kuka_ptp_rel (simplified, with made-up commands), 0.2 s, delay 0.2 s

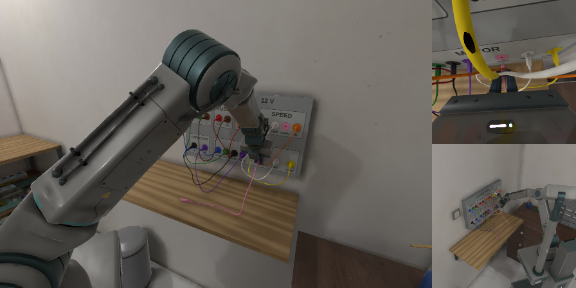R joints 7 42 40 89 -36 23 10, 696 266 160, 48 36 -80, 59 -81 -1, 10. Torso joints 554. Base. Camera 212 -313 487, 42 84 -34, 90 -44 2

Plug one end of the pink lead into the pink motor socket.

PTP_REL {A1 -0.71, A2 0.81, A3 -0.14, A4 -1.51, A5 -0.04, A6 0.70, A7 -0.13}
GRIP(0.0)
